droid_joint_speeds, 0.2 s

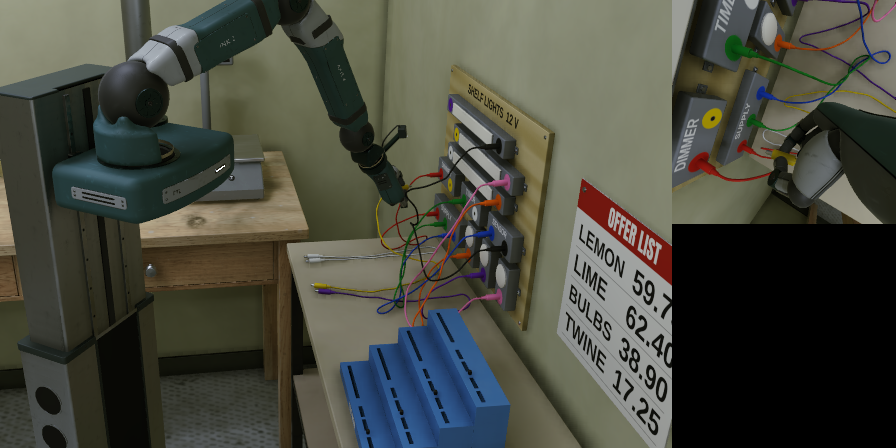R joints -65 60 93 -9 140, 336 613 193, 0 93 -38, 41 -35 -84, 0, tips 18 35 107, 19 55 108, 7 45 63. Torso joints 901. Base. Camera 879 -1002 854, -37 83 -41, 91 41 2

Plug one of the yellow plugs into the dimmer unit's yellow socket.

[0.09, 0.20, -0.70, 0.61, 0.48, 1.00, 0.000, 0.000, 0.000, 0.000, 0.000, 0.000, 0.000, 0.000, 0.000, 0.000, 0.000, 0.000, 0.00]
